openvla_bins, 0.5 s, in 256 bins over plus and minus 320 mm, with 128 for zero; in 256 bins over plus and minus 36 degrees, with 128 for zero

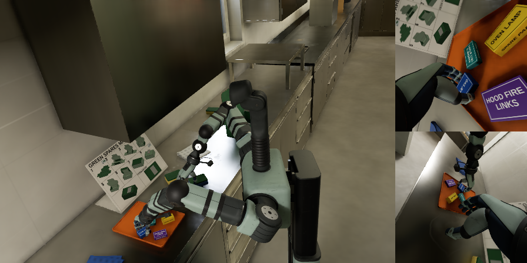R -42 259 1505, 13 87 48, -85 35 -40, 55, tips 12 6 104, 17 73 105, 3 73 105, -11 73 102. L -245 456 1449, -4 92 38, 57 34 -75, 37, tips 13 -14 105, 17 -64 105, 3 -63 106, -11 -62 103. Base. Camera 1975, -14 -87 -48

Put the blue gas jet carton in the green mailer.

128 128 128 128 128 128 175 128 128 128 128 128 128 128 128 128 128 128 128 127 123 125 128 128 128 65 128 123 126 128 129 127 128 130 127 128 129 128 128 128 128
